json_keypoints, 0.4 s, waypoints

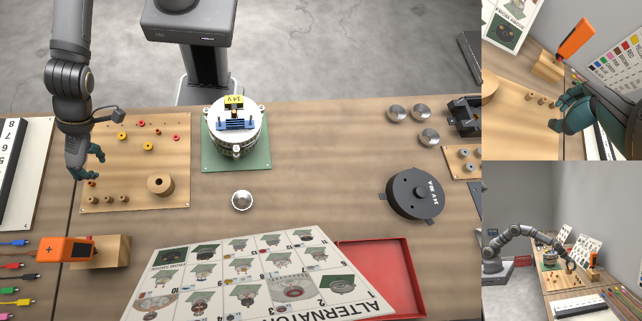R 654 -78 104, 0 0 -100, 96 -29 0, 24, tips 13 21 104, 20 58 105, 5 58 105. Base. Camera 816 273 674, -35 -2 -94, -9 100 1
{"arm": {"points": [654.4, -77.8, 223.9, 633.0, -71.4, 103.9, 675.1, -84.2, 103.8], "thumb": [12.8, 20.9, 104.3], "index": [19.7, 57.5, 105.0], "middle": [5.3, 57.7, 105.4]}, "base": [0.0, 0.0, 0.000]}

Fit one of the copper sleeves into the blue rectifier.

{"arm": {"points": [676.4, -135.9, 166.9, 655.4, -127.4, 47.0, 696.4, -143.5, 46.7], "thumb": [12.3, 20.8, 104.0], "index": [19.7, 57.7, 105.1], "middle": [5.2, 57.8, 105.5]}, "base": [-0.2, 0.1, 0.000]}
